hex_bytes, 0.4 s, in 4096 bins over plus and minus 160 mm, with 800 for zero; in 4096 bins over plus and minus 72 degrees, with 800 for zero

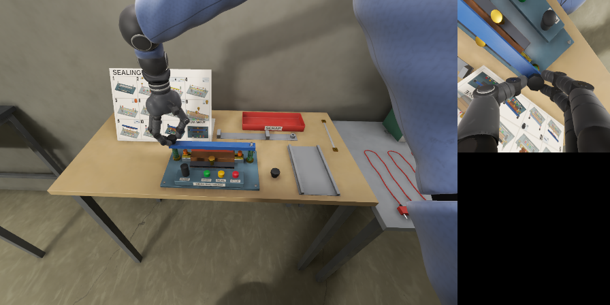R -204 452 556, 0 100 -1, -79 0 -61, 23, tips 0 -22 176, 15 23 178, -15 23 177. Base. Head -4 43. Camera 574, 0 69 72, 100 0 0

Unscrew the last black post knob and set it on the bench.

7E58117FF800806306F2E800800800800800800800800800800800800800800
